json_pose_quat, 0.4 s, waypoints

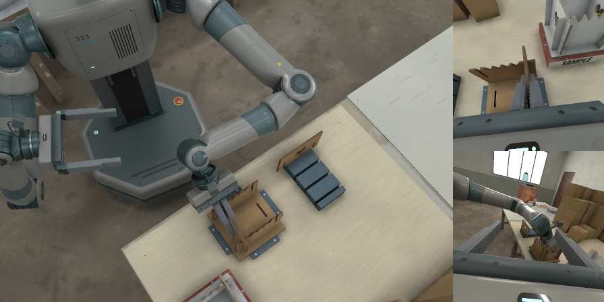R 429 -73 342, 23 96 -15, 97 -22 8, 128. L 700 125 97, 67 13 -73, 19 -98 0, 6. Base. Camera 952 -2 1298, -36 16 -92, 40 92 0
{"right": {"position": [0.429, -0.073, 0.342], "rotation": [0.383, -0.576, -0.494, -0.527], "gripper": 0.128}, "left": {"position": [0.700, 0.125, 0.097], "rotation": [0.035, -0.927, -0.091, -0.363], "gripper": 0.006}, "base": [0.000, 0.000, 0.000]}

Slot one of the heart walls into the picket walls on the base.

{"left": {"position": [0.702, 0.126, 0.087], "rotation": [0.035, -0.927, -0.091, -0.362], "gripper": 0.000}}
